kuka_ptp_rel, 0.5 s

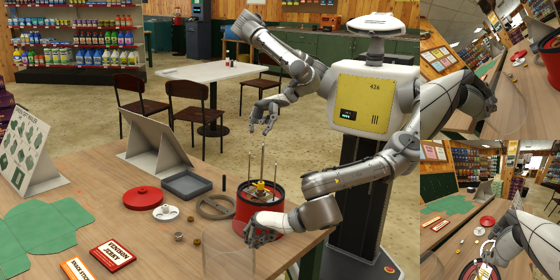R joints 120 55 -105 117 -100 97 -3, 567 -200 366, 53 3 -85, 6 -100 0, 17, tips 15 27 134, 16 75 136, 7 47 80, -11 43 71. L joints 73 16 -54 35 114 -48 -62, 834 -32 135, 12 -34 -93, -32 87 -36, 0, tips 17 -43 133, 26 -57 135, 7 -56 135, -11 -47 60. Torso joints 682. Base. Camera 1568 411 794, -72 -59 -37, -64 77 0

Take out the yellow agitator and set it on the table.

R: PTP_REL {A1 -0.54, A2 -3.87, A3 1.22, A4 -4.09, A5 0.49, A6 0.07, A7 -0.83}
L: PTP_REL {A1 -0.01, A2 0.03, A3 -0.01, A4 0.05, A5 0.01, A6 0.01, A7 0.01}
